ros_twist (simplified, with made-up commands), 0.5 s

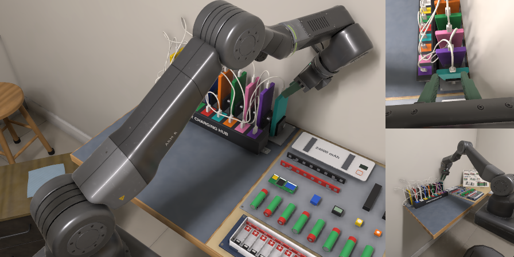R 737 -108 185, 1 57 -82, 100 -1 0, 40. Base. Camera -119 -424 836, 58 46 -67, 60 -80 -2

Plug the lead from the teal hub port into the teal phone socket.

twist: {linear: {x: -0.173, y: -0.016, z: 0.105}, angular: {x: 0.00, y: 0.00, z: 0.00}}
gripper: {position: 0.040}
cmd_vel: {linear: {x: 0.000, y: 0.000}, angular: {z: 0.000}}
